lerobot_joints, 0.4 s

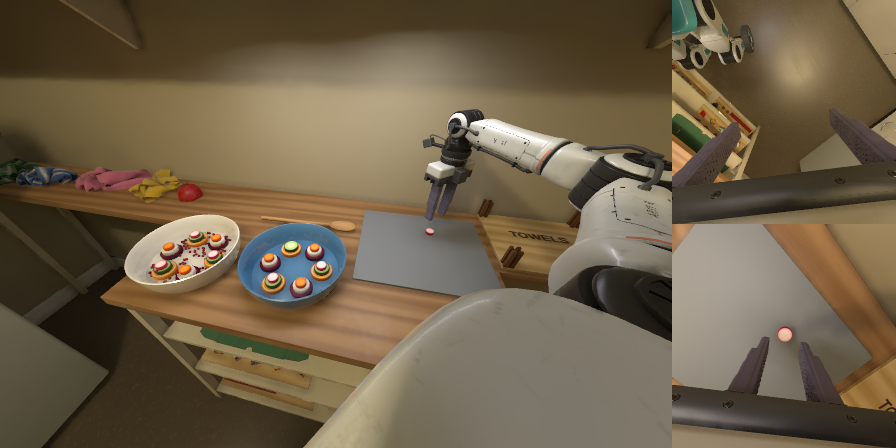R joints 94 91 -90 72 -91 94 -3, 337 -671 939, 0 0 -100, -28 -96 0, 42. L joints 13 136 4 92 137 -105 4, 304 447 1235, 0 0 -100, 0 100 0, 128. Torso joints 355. Base. Head -43 38. Camera 133 -59 1337, 58 -54 -61, -68 -73 0
{"right_j1.pos": 93.7, "right_j2.pos": 91.5, "right_j3.pos": -90.1, "right_j4.pos": 72.0, "right_j5.pos": -91.4, "right_j6.pos": 93.5, "right_j7.pos": -3.2, "right_grip.pos": 33, "left_j1.pos": 13.3, "left_j2.pos": 136.1, "left_j3.pos": 4.1, "left_j4.pos": 91.7, "left_j5.pos": 137.2, "left_j6.pos": -104.9, "left_j7.pos": 4.4, "left_grip.pos": 100, "t1.pos": 354.8, "forward.pos": 0.0, "left.pos": 0.0, "turn_left.pos": 0.0, "pan.pos": -43.1, "tilt.pos": 37.8}

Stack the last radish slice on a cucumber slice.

{"right_j1.pos": 87.7, "right_j2.pos": 91.0, "right_j3.pos": -94.3, "right_j4.pos": 70.9, "right_j5.pos": -87.6, "right_j6.pos": 83.8, "right_j7.pos": -3.5, "right_grip.pos": 33, "left_j1.pos": 13.4, "left_j2.pos": 136.1, "left_j3.pos": 4.1, "left_j4.pos": 91.7, "left_j5.pos": 137.2, "left_j6.pos": -104.9, "left_j7.pos": 4.4, "left_grip.pos": 100, "t1.pos": 354.8, "forward.pos": 0.0, "left.pos": 0.0, "turn_left.pos": 0.0, "pan.pos": -43.0, "tilt.pos": 37.8}
